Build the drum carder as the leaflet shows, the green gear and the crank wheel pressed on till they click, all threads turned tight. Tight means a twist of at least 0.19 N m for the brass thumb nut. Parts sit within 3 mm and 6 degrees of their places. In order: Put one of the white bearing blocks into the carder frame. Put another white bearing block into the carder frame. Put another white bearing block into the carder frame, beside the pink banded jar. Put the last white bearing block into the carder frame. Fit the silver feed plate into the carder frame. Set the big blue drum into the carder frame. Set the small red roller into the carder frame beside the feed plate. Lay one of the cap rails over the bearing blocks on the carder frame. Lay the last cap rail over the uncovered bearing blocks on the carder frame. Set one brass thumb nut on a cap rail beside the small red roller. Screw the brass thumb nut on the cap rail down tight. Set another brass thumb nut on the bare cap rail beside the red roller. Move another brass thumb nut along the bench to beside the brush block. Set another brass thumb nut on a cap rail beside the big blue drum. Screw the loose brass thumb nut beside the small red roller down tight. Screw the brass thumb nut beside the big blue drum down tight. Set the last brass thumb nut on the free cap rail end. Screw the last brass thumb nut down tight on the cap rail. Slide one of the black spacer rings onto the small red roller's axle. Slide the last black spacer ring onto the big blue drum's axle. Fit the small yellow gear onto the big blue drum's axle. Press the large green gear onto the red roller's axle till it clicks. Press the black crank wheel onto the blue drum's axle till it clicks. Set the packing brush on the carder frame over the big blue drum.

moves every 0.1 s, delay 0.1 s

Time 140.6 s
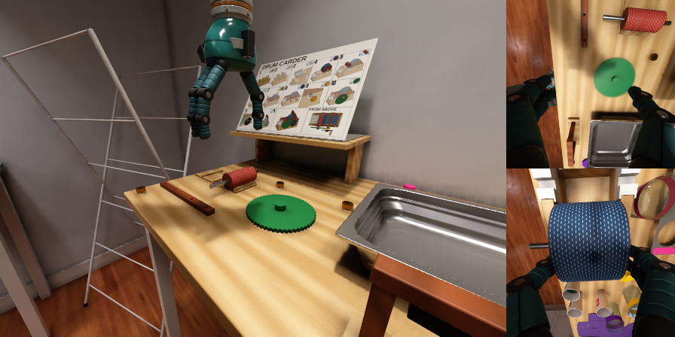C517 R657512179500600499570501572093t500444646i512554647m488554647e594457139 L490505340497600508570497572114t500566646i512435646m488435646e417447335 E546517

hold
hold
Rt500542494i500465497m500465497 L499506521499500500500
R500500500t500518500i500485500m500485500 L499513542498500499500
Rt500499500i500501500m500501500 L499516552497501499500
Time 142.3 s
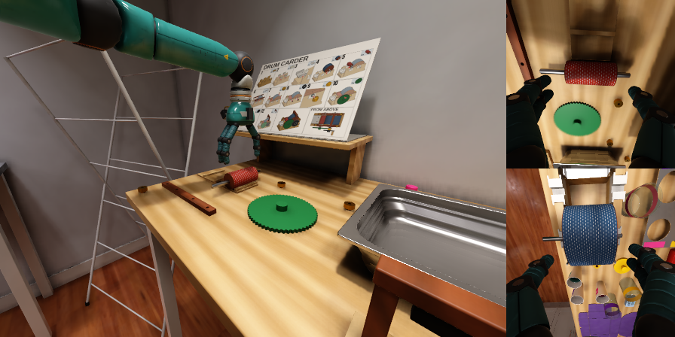C517 R657499179500600499570501571110t500436645i512563647m488563647e594453141 L489531389499600499571501570114t500566646i512435646m488435646e433463342 E546517

hold
hold
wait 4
R501500501 L499499500
hold
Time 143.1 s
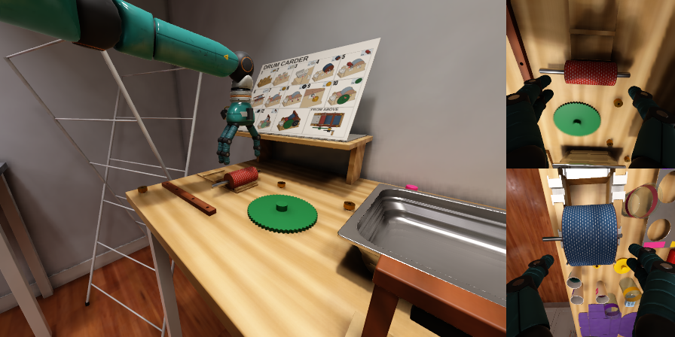C517 R657499179500600499570501571110t500436645i512563647m488563647e594453141 L489531388499600499571501570114t500566646i512435646m488435646e433463342 E546517

hold
R500500500
hold
L500502500
L499512500
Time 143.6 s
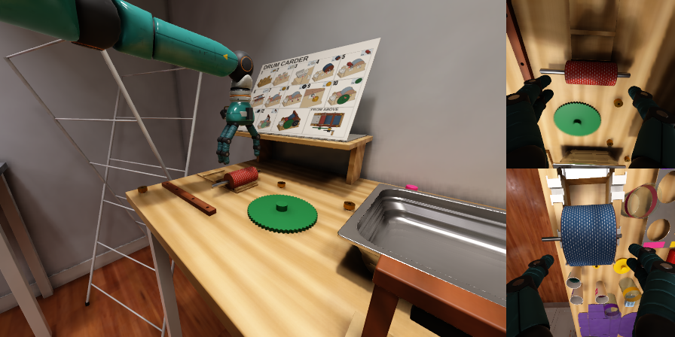C517 R657499179500600499570501571110t500436645i512563647m488563647e594454141 L489531389499600499571501570114t500566646i512435646m488435646e432463342 E546517

L498522500
L498527500e501507501
L499524500
L500514500
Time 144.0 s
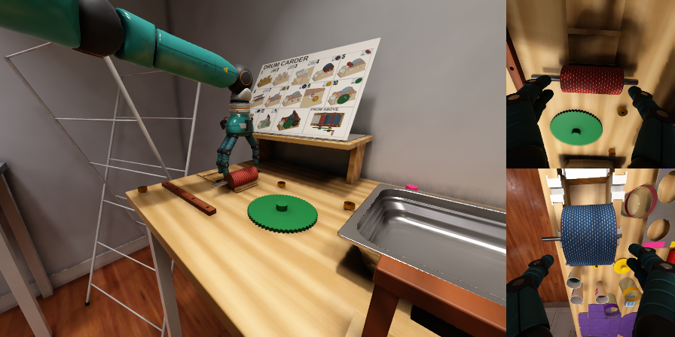C517 R657499179500600499570501571110t500436645i512563647m488563647e594453141 L489541388499600499571501570114t500566646i512435646m488435646e433466342 E546517

hold
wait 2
Lt500494500i500505500m500505500
Lt500493500
Li500505500m500505500
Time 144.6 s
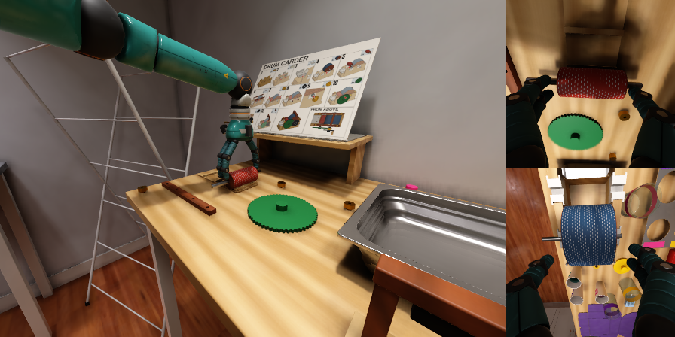C517 R657499179500600499570501571110t500436645i512563647m488563647e594453141 L489542389499600499571501570109t500563646i512437646m488437646e433467342 E546517

Li500505500m500506500
Li500506500m500506500
Lt500504500i500506500m500506500
Li500506500m500506500
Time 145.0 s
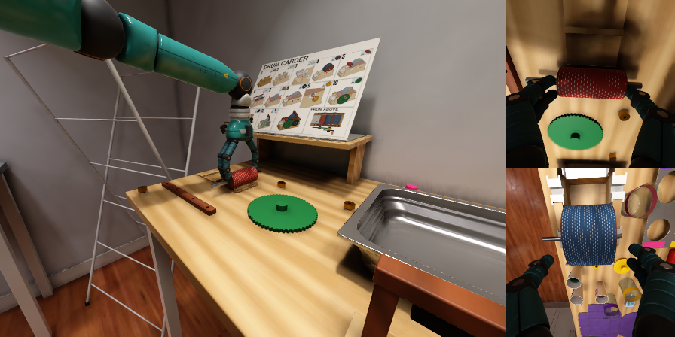C517 R657499179500600499570501571110t500436645i512563647m488563647e594453141 L489542388499600499571501570099t500560646i512444646m488444646e433467342 E546517

Li500506500m500501500
Lt500491501i500506501m500506501
Lt500474501i500517501m500517501
Lt500459497i500528498m500529498
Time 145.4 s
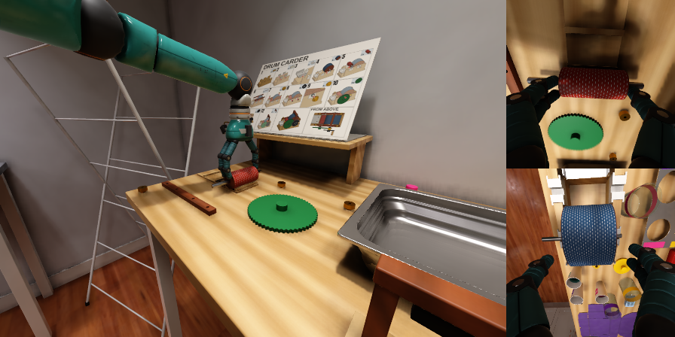C517 R657499179500600499570501571110t500436645i512563647m488563647e594453141 L488542388499600499571501570097t500561646i512447646m488447647e433467342 E546517

Lt500457495i500533497m500532497
Lt500456494i500535496m500535496
R500500499
hold
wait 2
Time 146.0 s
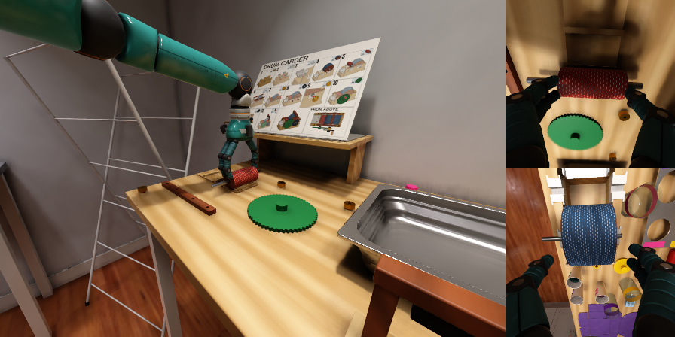C517 R657499179500600499570501571110t500436645i512563647m488563647e594453141 L489542389499600499571501570093t500558646i512448647m488448647e433467342 E546517

Rt500509500i500492500m500492500 L500485500
Rt500512500i500489500m500488500 L500469500
Rt500511500i500489500m500488500 L501456499
Rt500507500i500489500m500488500 L501452497
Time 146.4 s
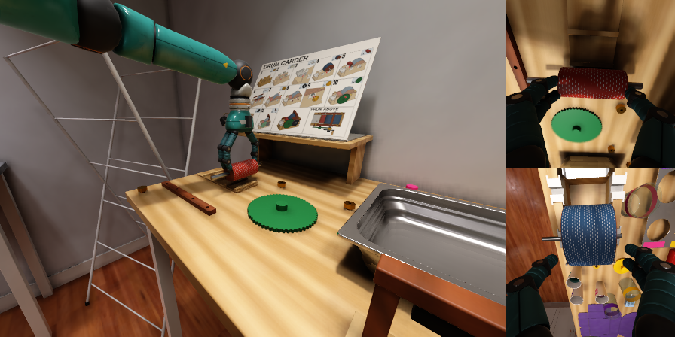C517 R657499179500600499570501571088t500447645i512552647m488552647e594453141 L489528388499600499571501571093t500558646i512448647m488448647e432462342 E546517

Rt500505500i500488500m500488500 L504454492
Rt500504500i500488500m500488500 L508460487
Rt500506500i500488500m500488500 L512469479
Rt500508500i500488500m500488500 L517475473
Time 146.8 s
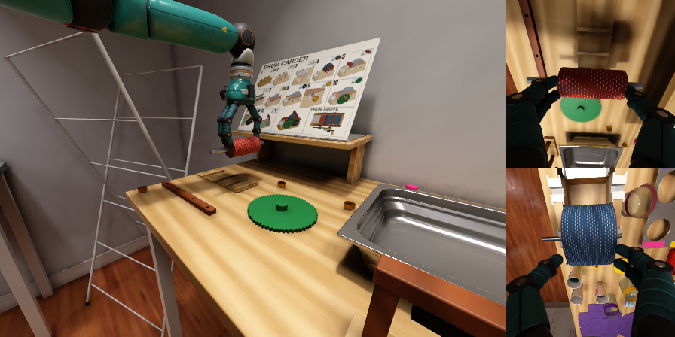C517 R657499179500600499570501571072t500451645i512541647m488540647e594453141 L492514383500600499571501571093t500558646i512448647m488448647e431456340 E546517

Rt500509500i500488500m500488500 L521483466
Rt500509500i500488500m500489500 L524488461
Rt500511500i500495500m500495500 L526492457
Rt500512500i500495500m500496500 L527494456500500500500e512493500
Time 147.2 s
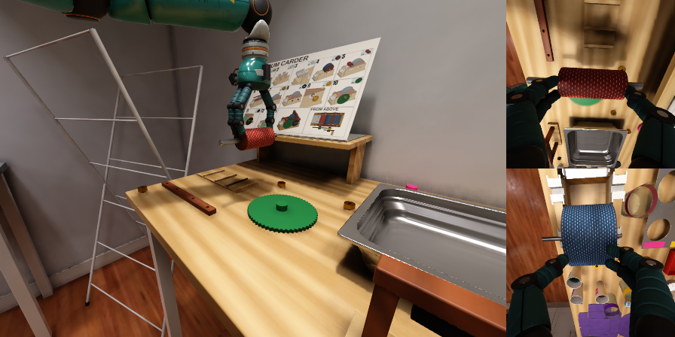C517 R657499179500600499570501571049t500462646i512528647m488527647e594453141 L502508367500600499571501571093t500558646i512448647m488448647e432453340 E546517

Rt500512500 L528495455e515492500
Rt500504499i500494499m500494499 L528495455
Rt500516495i500485496m500485496 L528496455
Rt500505499i500496499m500497499 L528494455500500500500
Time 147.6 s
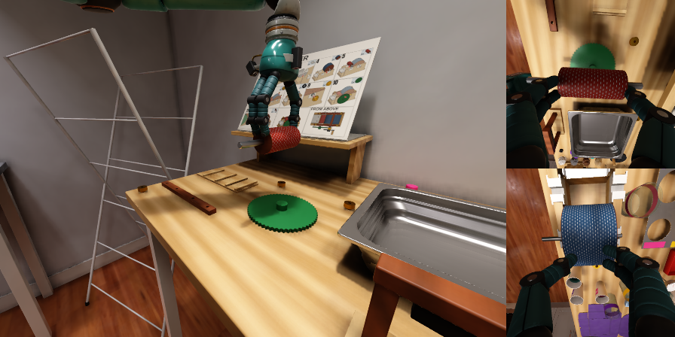C517 R657499179500600499570501571032t500473644i512522646m488522646e594453141 L514506347500600500571500571093t500558646i512448647m488448647e440450340 E546517

R500500500t500516496i500490497m500490497 L527495455
Rt500495503i500508502m500508502 L526495458
L516497474
Rt500491503
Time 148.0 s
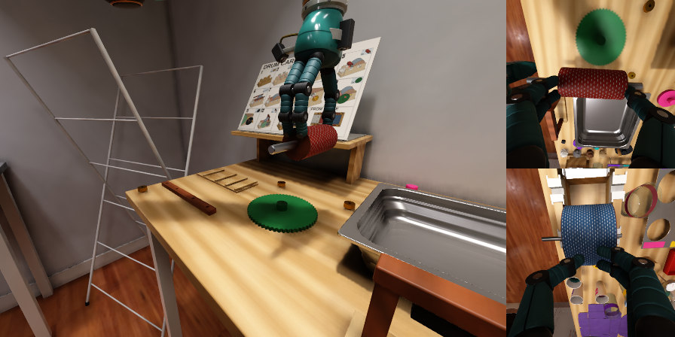C517 R657499179500600499570501571026t500478645i512521646m488521646e594453141 L524505331499600500571500571093t500558646i512448647m488448647e450449339 E546517

L499499500
L499499501
hold
hold
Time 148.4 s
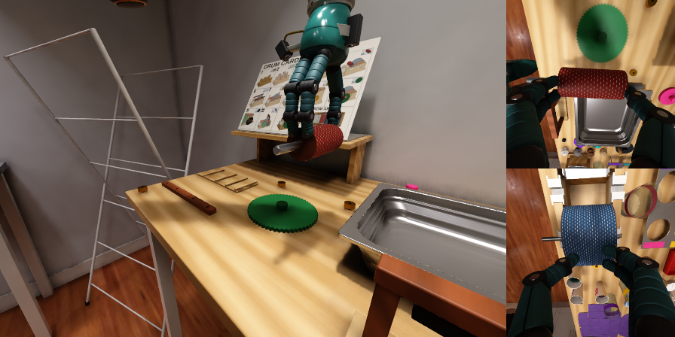C517 R657499179500600499570501571034t500474646i512525647m488525646e594453141 L524505331500600500571500571093t500558646i512448647m488448647e450449339 E546517

hold
L500500500
hold
R500501499
hold
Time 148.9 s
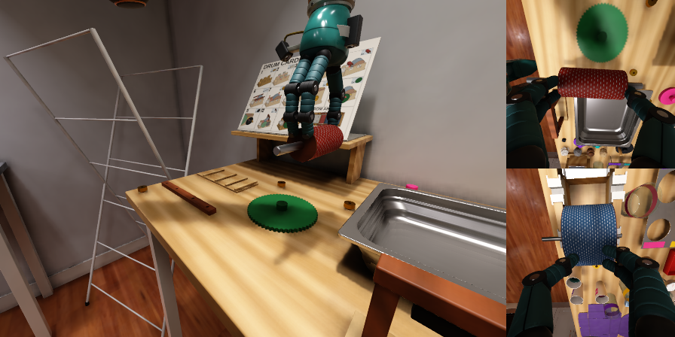C517 R657499179500600499570501571034t500474646i512525647m488525646e594453141 L524505331500600500571501571093t500558646i512448647m488448647e450449339 E546517

hold
B500502503
B499505512
B499509526
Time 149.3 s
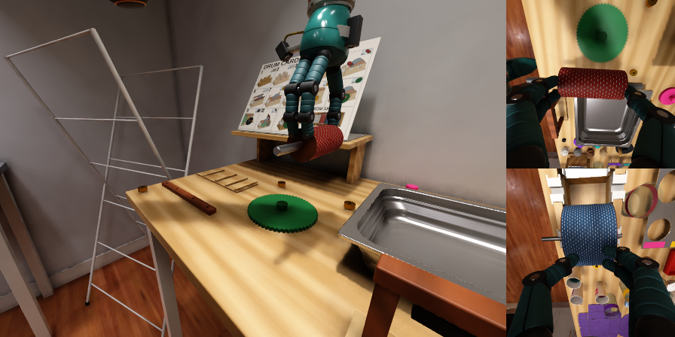C517 R657500179500600500570501571034t500474646i512525647m488525646e594453142 L524505331500600500571501571093t500558646i512448647m488448647e449449340 E546517

L499499501 B498513539
B497518550
B495521561
B495524568
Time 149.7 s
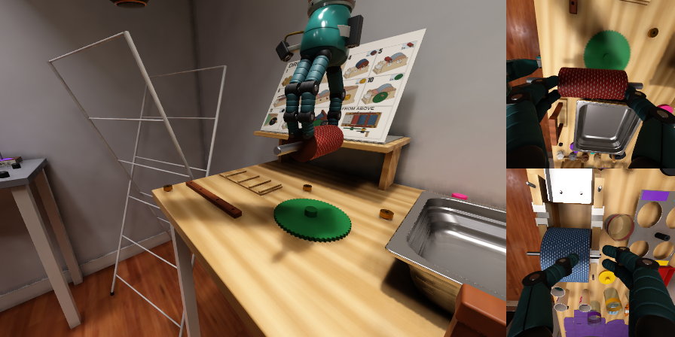C517 R657500179499600500570501571034t500474646i512525647m488525646e595453144 L524505331500600500571501571093t500558646i512448647m488448647e446449339 E546517

B495525573
B494526575
B494526576
B495526573
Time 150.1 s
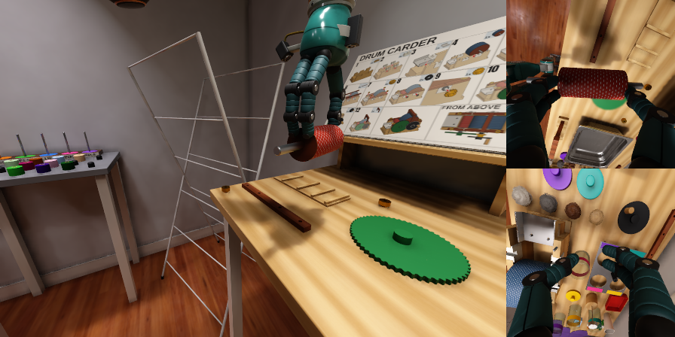C517 R657499179499600499570501572034t500474646i512525647m488525646e595453145 L524505331500600499571501571093t500558646i512448647m488448647e445449339 E546517

B495524569
R500500500 B495521561
B496518552
B497514540
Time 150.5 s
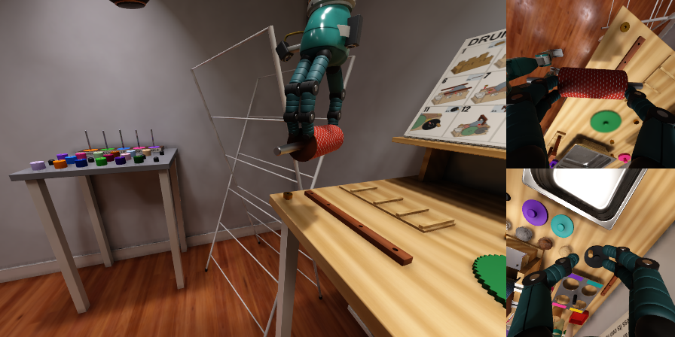C517 R657499179499600499570501571034t500474646i512525647m488525646e595453143 L524505331500600499571501571093t500558646i512448647m488448647e447449339 E546517

B499509527
B500505514
hold
hold
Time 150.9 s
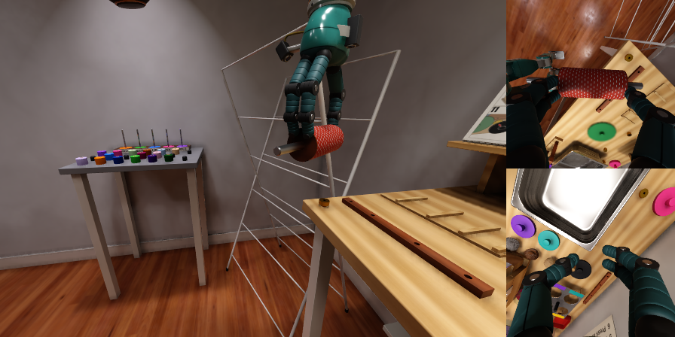C517 R657499179500600499570501571034t500474646i512525647m488525646e594453140 L524505331500600499571500571093t500558646i512448647m488448647e450449339 E546517

hold
hold
hold
R486503519500489500500
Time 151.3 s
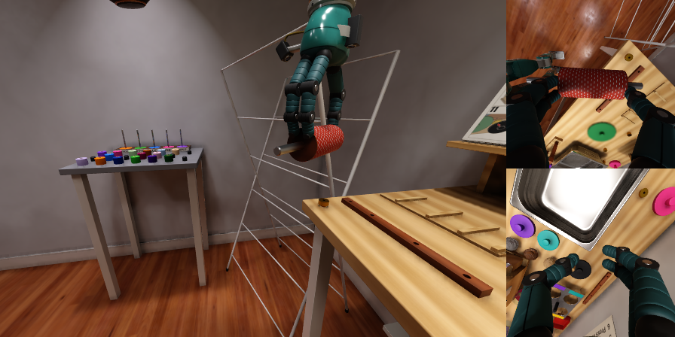C517 R657499179500600499570501571034t500474646i512525647m488525646e594453141 L524505331500600500571501571093t500558646i512448647m488448647e450449339 E546517

R473506538500478500500
R467507546500474500500
R467507546500474501500
R467508546500474501500
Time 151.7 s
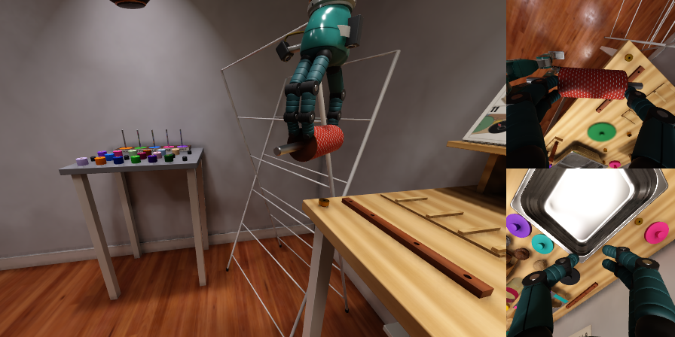C517 R647502194500600499545501589034t500474646i512525647m488525646e595454142 L524505331500600500571501571093t500558646i512448647m488448647e450449339 E546517

R468508545500474501500
R468507545501474501500e508503518
R468507545501474501500e509503522
R468507546500474500500e510505527
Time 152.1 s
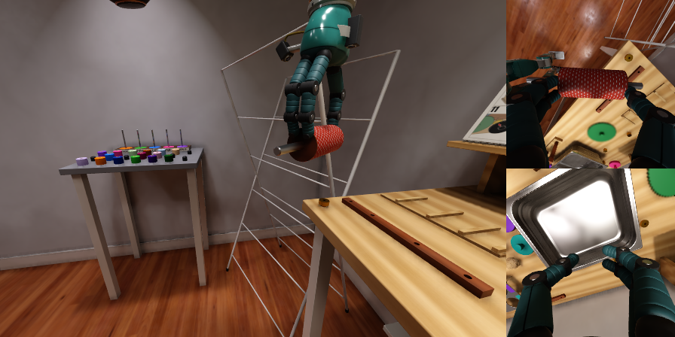C517 R631505216499600499503501600034t500474646i512525647m488525646e599456150 L524505331500600500571501571093t500558646i512448647m488448647e450449339 E546517

R468508545500475500500e510507529
R468507545501475501500e509507531
R468508545501474501500
R468507545501474501500
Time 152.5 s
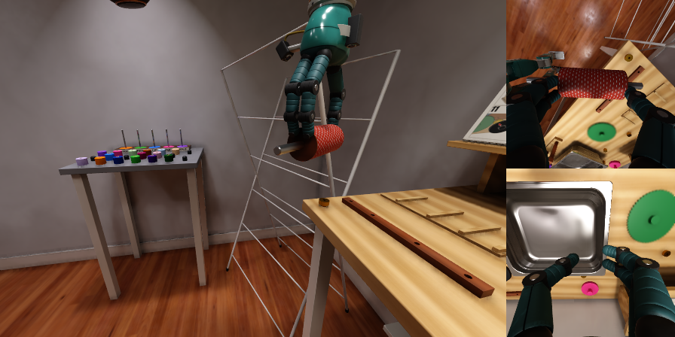C517 R619508234498600499470500595034t500474646i512525647m488525646e603459164 L524505331500600500571501571093t500558646i512448647m488448647e450449340 E546517

R468507545501474501500
R468507545501474500500
R468507546501474500500
R468507546501474500500e496504545
